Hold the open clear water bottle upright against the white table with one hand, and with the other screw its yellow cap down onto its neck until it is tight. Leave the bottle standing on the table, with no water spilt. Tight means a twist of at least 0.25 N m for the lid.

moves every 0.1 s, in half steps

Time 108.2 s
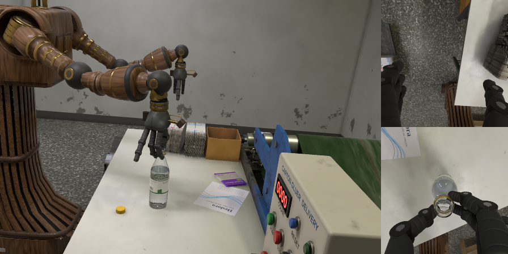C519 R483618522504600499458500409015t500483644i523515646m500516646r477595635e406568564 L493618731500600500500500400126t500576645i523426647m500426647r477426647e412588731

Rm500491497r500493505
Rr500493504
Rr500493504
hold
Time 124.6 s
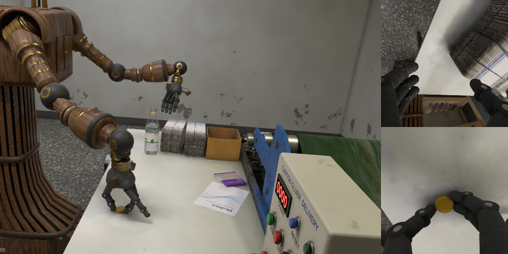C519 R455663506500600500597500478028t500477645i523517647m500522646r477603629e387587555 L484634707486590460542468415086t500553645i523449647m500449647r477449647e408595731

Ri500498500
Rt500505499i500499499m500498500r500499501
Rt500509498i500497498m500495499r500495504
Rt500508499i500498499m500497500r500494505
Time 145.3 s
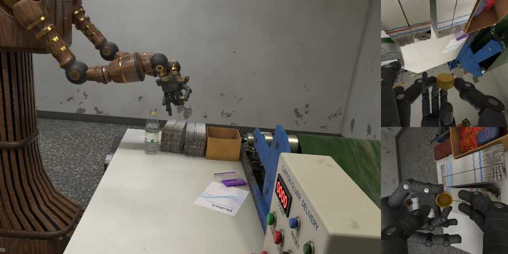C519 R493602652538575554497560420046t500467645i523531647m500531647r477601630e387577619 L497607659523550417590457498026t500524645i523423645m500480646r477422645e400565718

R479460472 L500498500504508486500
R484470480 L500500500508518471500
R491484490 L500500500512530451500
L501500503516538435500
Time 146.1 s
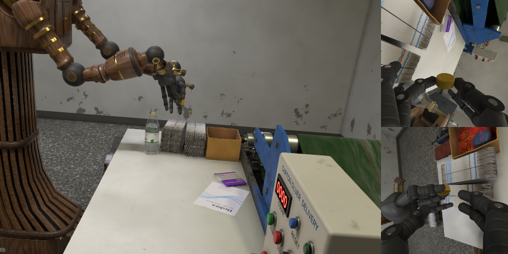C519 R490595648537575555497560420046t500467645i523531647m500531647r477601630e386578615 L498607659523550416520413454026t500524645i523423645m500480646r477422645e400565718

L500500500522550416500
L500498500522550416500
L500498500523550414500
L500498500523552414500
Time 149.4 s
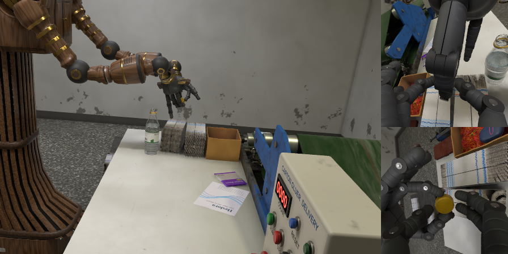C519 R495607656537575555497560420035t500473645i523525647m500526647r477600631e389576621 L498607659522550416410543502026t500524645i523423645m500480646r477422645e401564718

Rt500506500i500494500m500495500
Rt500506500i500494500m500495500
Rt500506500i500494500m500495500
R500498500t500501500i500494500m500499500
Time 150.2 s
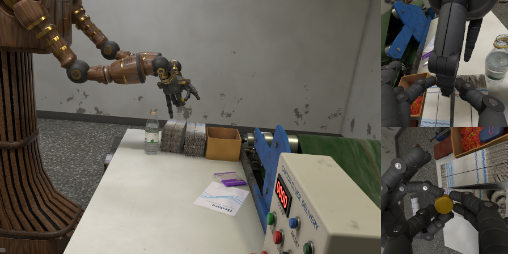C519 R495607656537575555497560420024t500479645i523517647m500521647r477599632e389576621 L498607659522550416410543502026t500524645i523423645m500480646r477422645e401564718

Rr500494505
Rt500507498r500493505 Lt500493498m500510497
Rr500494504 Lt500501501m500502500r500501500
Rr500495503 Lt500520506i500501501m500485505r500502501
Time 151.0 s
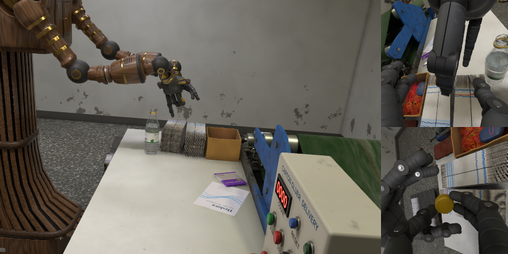C519 R495606656538575555497560420024t500480645i523517647m500521647r477585642e389576621 L498607659522550416410543502107t500564649i523426646m500439650r477425646e401564718

Rr500497502 Lt500511497m500487497
Rr500496502 Lt500507497m500494498
R498500495500498500500 L499498502t500500498i500505500m500502499r500505500
R496498479497490497500r500499500 L498490514498498499500t500490499i500513500m500511499r500512500
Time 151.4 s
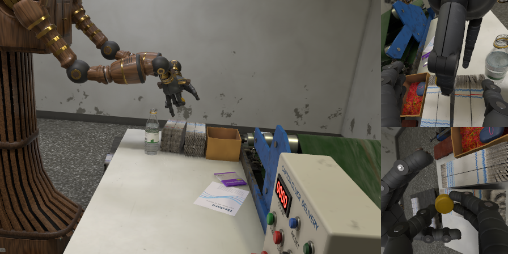C519 R495607656537575555497560420024t500480645i523517647m500521647r477581644e389576621 L498607659522550416410543502126t500573646i523427646m500428647r477427647e401564718

R496498464490476492500r500499500 L496484531497496503500t500489499i500513500m500511500r500512500
R490496461484454482500r500498500 L487478547494492519500t500490500i500512500m500511500r500511500
R486496466478434474500 L477474555490486535500t500493500i500512500m500512500r500511500
R485494474473422467500m500493498 L468482545485478552500t500494500i500505500r500510500
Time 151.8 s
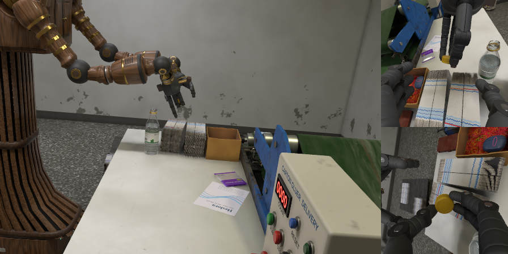C519 R493606648529577557531549418024t500480645i523517647m500521647r477578645e391574614 L495602668521549416405530494102t500562645i523443647m500442647r477442647e397569723

R484492480472416464500t500508497i500494498m500492498 L464494530481472566500t500494500i500505500m500504500r500504500
R486490488472414462500t500509497r500500501 L462504512483470573500t500493499i500503500m500503500r500503500
R487490490475414461500 L465512501483468573500t500503500i500502500m500501500r500501500
R486490492475414461500 L466516492483468573500t500499500i500504500m500505500r500504500
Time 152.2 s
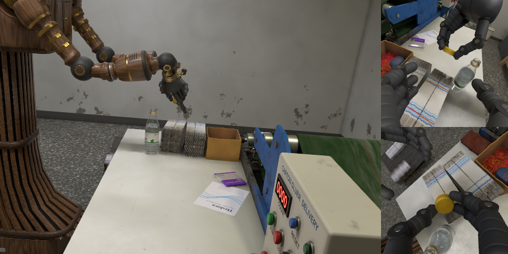C519 R490604645516582555585517450023t500480645i523517647m500521647r477579645e396570613 L487603672515547413407477471090t500556645i523448647m500448647r477448647e392573726

R488488493475412461500 L468518489484470574500t500497500i500501500m500501500r500501500
R489488495476412464500 L469518485484470574500t500496500i500502500m500501500r500501500
R490488498478412465500 L469520485484468574500t500496499i500499500m500499500
R490488498477410467500 L470522483484468574500t500498500i500501500m500501500r500501500
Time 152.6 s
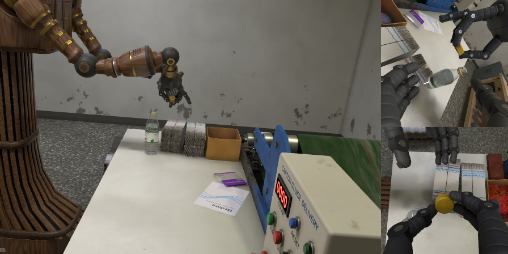C519 R487602643506588546598486514023t500480645i523517647m500521647r477578645e399567615 L480607669511543411444429458087t500554645i523449646m500450647r477449647e388576725

R488488497477410467500 L473522482486470574500t500494500i500503500m500503500r500503500
R488488497478410469500 L474522480486472574500t500499500i500499500m500499500r500499500
R488488497479408472500 L474522478484470574500i500499500r500499500
R490488498480408474500 L472524478486470574500
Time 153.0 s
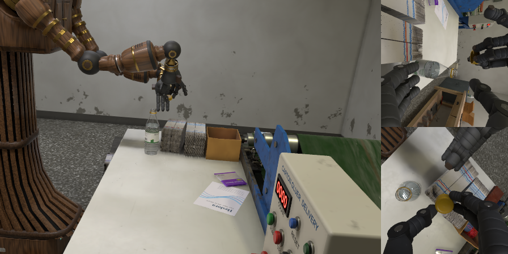C519 R485600642500594533560473575023t500480645i523517647m500521647r477578645e401565620 L475612664509538408501408462084t500552645i523450647m500450647r477450647e385579723

R488490497480408476500 L474524478486472574500
R486492496481406479500 L477526477484472574500
R486494496482406482500 L479528478484472574500
R484496496482406482500 L480528476486472576500
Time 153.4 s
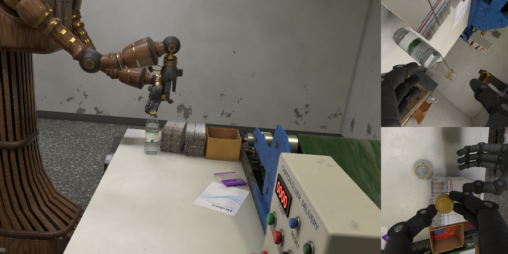C519 R482599641498598519492481598023t500480645i523517647m500521647r477578645e401565625 L469618659509532406558421479085t500552645i523449647m500449647r477449647e381581721

R480500496483404484500 L481530477486474576500
R478506495485404489500 L483528478485476572500
R476508494486406492500 L485530479486476570500
R474514494487412495500 L487530479486478564500
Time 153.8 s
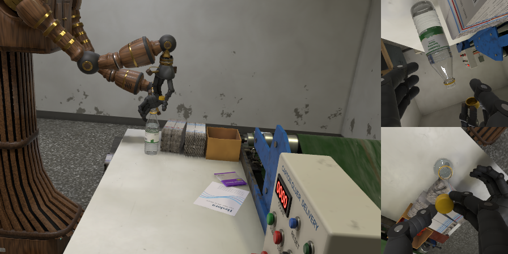C519 R477600640499600506428495569023t500480645i523517647m500521647r477578645e396568630 L466625654510526404593464501085t500552645i523449647m500449647r477449647e379581719

R474516494489418495500 L491528481488480556500
R478516495492436499500 L493522486491486542500
R482514497496456500500 L495514491494490530500
R490506498498476499500 L498506495498494516500
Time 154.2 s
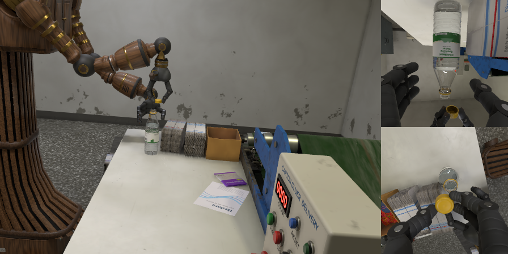C519 R473603638500600500404500526023t500480645i523517647m500521647r477578645e392571633 L464629651514522403599498513085t500552645i523449647m500449647r477449647e379581717

hold
R500500500 L500500500
hold
L500500500
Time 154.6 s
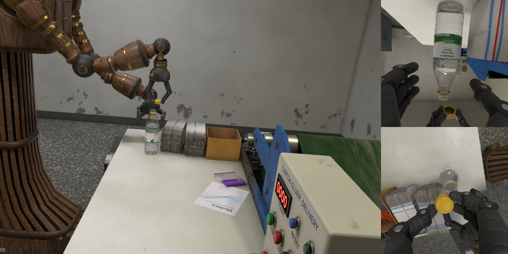C519 R472603638500600500403500523023t500480645i523517647m500521647r477578645e391572633 L464630651514523404599500514085t500552645i523449647m500449647r477449647e379581717

L499508487500498500500
L501514472500496500500
L503516462500496500500
L506516459501496498500
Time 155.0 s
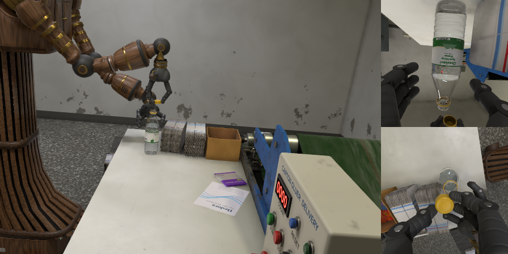C519 R472603638500600499403500523023t500480645i523517647m500521647r477578645e391572633 L465633645516523404599500517086t500552645i523449647m500449647r477449647e380580715

L507512457
Rm500491497 L506510459
L505508463
L504506469
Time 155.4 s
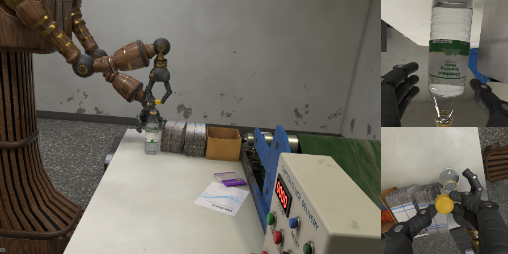C519 R473603638500600499403500523023t500480645i523517647m500521647r477578645e391572633 L466635636517522404598500517086t500552645i523449647m500449647r477449647e387574711

L503504482
hold
hold
hold
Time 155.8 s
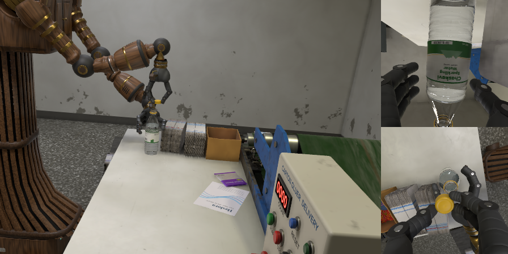C519 R472603638500600500403500523023t500480645i523517647m500521647r477578645e391572633 L467636634517523404598499517086t500552645i523449647m500449647r477449647e390572710

Lt500497500i500504500m500503500r500503500
Lt500495500i500505500m500504500r500505500
Li500505500m500505500
Li500505500m500505500r500505500
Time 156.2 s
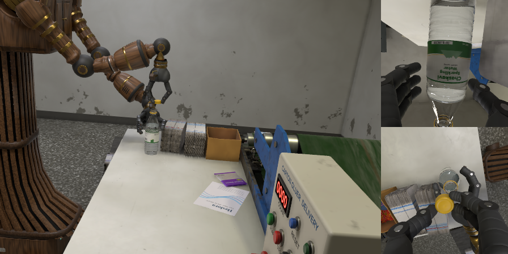C519 R472603638500600500403500523023t500480645i523517647m500521647r477578645e391572633 L467636634517523404598500517078t500549645i523454646m500453647r477453647e390572710

Lt500498500i500505500m500505500r500505500
Lt500498500i500505500m500505500r500505500
Lt500497500i500505500m500505500r500505500
Lt500497500i500505500m500505500r500505500
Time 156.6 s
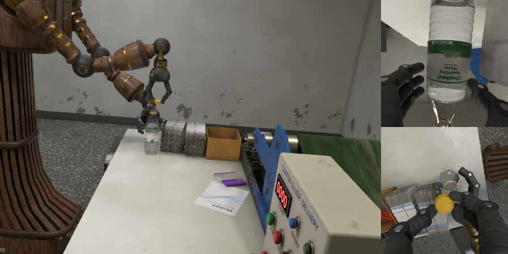C519 R472603638500600499403500523023t500480645i523517647m500521647r477578645e391572633 L467636634517523404598500517070t500547645i523459646m500458647r477459647e390572710

Lt500496500i500505500m500505500r500505500
Lt500496500i500505500m500505500r500505500
Lt500496500i500505500m500505500r500505500
Lt500495500i500505500m500505500r500505500
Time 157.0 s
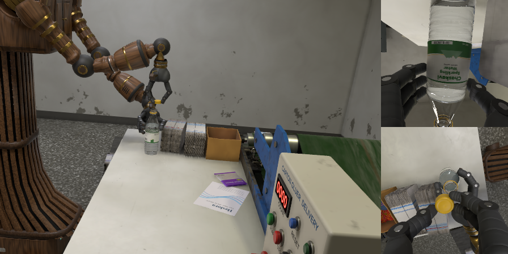C519 R472603638500600499403500523023t500480645i523517647m500521647r477578645e391572633 L467636634517523404598500517061t500543645i523464647m500464647r477464647e390572710

Lt500500499i500505500m500505500r500505500
Lt500501500i500499500m500505500r500505500
Li500499500m500501500r500505500
Lr500505500
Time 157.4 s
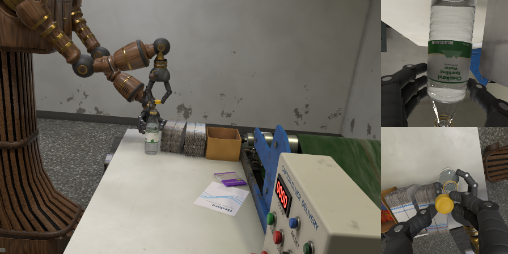C519 R472603638500600500403500523023t500480645i523517647m500521647r477578645e391572633 L467636634517523404598500517060t500544645i523464647m500466647r477470647e390572710

Lr500505500
Lr500505500
Lr500502500
Lt500491499i500505499m500505499r500504499
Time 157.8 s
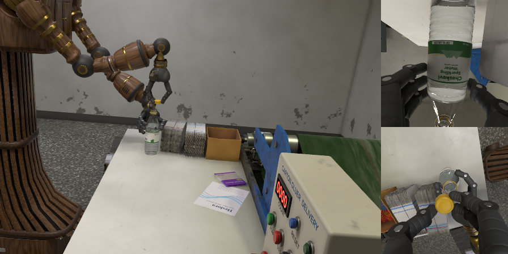C519 R472603638500600500403500523023t500480645i523517647m500521647r477578645e391572633 L467636634517523404598500517060t500544645i523464647m500466647r477473647e390572710

Lt500480497i500510498m500510498r500509497
Lt500472494i500514498m500515497r500514496
Li500513498
Lt500473494i500515498m500516497r500516496
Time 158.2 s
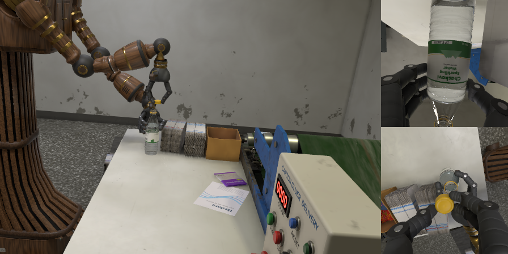C519 R473603638500600500403500523023t500480645i523517647m500521647r477578645e391572633 L467636634517523404598499517053t500540644i523467646m500468646r477474646e390572710

Li500515497
hold
hold
R489510495
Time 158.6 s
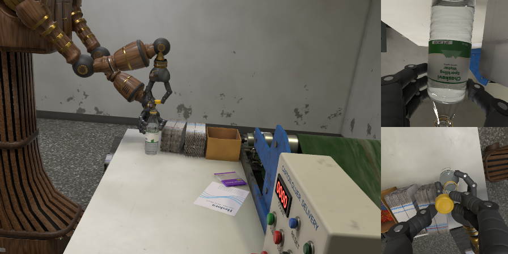C519 R472604638500600500403500523023t500480645i523517647m500521647r477578645e391572633 L467636634517523404598500517053t500540644i523467646m500469647r477475646e391572710

R478520491 L500500500
R478522491
R483522493
R493518497
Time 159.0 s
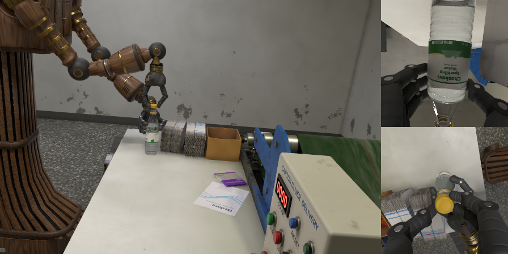C519 R468609636500600500403500523023t500480645i523517647m500521647r477578645e387575632 L467636634517523404598500517053t500540644i523467646m500469647r477475646e391571710

R498514499
R500510500
R500508500
R500508500
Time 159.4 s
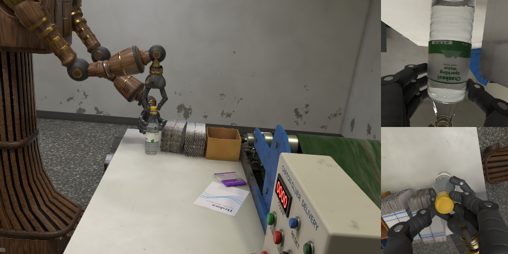C519 R468611636500600500403500523023t500480645i523517647m500521647r477578645e386576632 L467636634517523404598500517053t500540644i523467646m500469647r477475646e391571710

R500508500
hold
R497502501
hold
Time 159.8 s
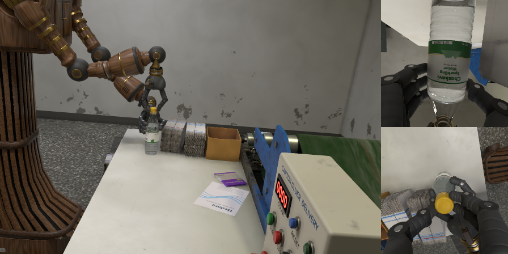C519 R468612636500600499403500523023t500480645i523516646m500520646r477578645e385576632 L467636634517523404598500517053t500540644i523467646m500469647r477475647e391571710

hold
R500500500
hold
hold
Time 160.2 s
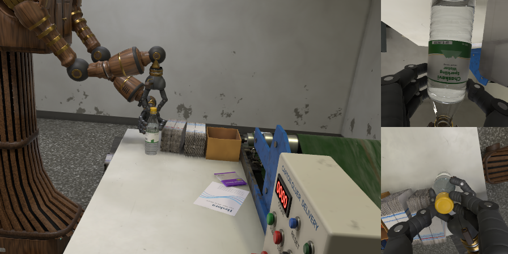C519 R468612636500600500403500523023t500480645i523516646m500520646r477578645e385576632 L467636634517523404598499517053t500540644i523467646m500469647r477475647e391571710

R500502500
R500502500500520500500
R503502497500554500500
R506502496500578500500
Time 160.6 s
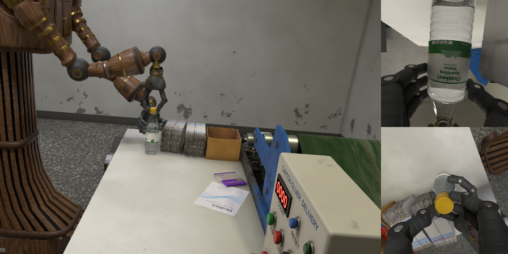C519 R469612636500600500412500548023t500480645i523516646m500520646r477578645e386576632 L467636634517523404598499517053t500540644i523467646m500469647r477475647e391571710

R506502496500588500500
R504502495500588500500
R502502494500588500500
R500502494500588500500
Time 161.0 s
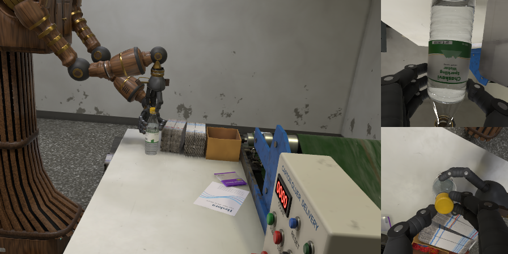C519 R470612635499600500461500592023t500480645i523516646m500520646r477578645e387575631 L467636634517523404598500517053t500540644i523467646m500469647r477475647e391571710

R500502494500588500500
R500502494500588500500
R499502493500588500500
R499502493500588500500
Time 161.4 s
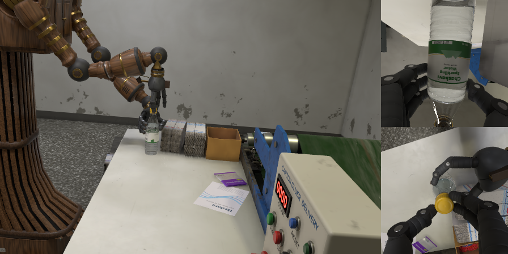C519 R470613634499600500527500596023t500480645i523516646m500520646r477578645e387576629 L467636634517523404598500517053t500540644i523467646m500469647r477475647e391571710

R496502494500588500500
R496502494500568500500
R499502497500532500500
hold
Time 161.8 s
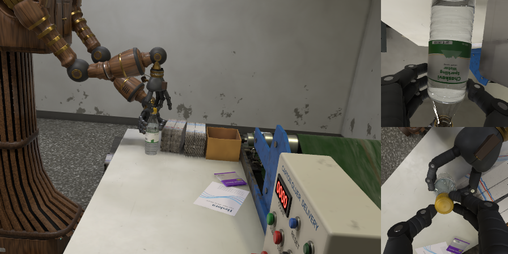C519 R469613633499600501562500579023t500480645i523516646m500520646r477578645e387576628 L467636634517523404598500517053t500540644i523467646m500469647r477475647e391571710

hold
Rt500507498i500496499m500494498
Rt500502500i500499500m500498500
Rt500499500i500501500m500501500
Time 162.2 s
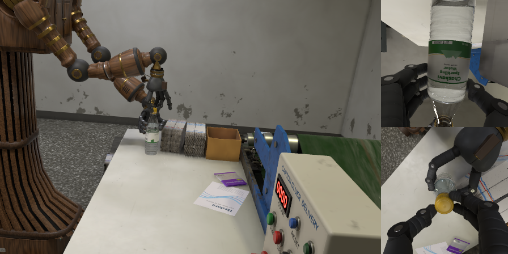C519 R469613633499600501562500579024t500479645i523516646m500521647r477578645e387576628 L467636634517523404598500517053t500540644i523468646m500469647r477475647e391571710

Rt500498500i500502500m500502500
Rt500497500i500503500m500503500
Rt500496500i500505500m500504500
Rt500492500i500511500m500507500r500512493
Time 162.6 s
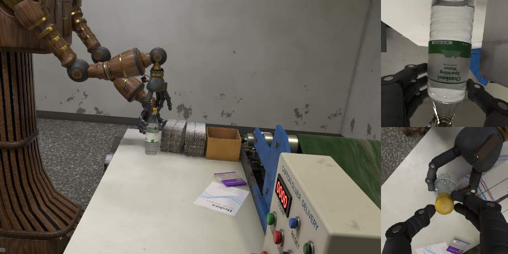C519 R469613633499600501562500579031t500476645i523520646m500524647r477578645e387576628 L467636634517523404598500517053t500540644i523467646m500469647r477475647e391571710

Rt500494500i500509500m500504500r500517490
Ri500506500r500518489
Rr500513491
Rr500509493
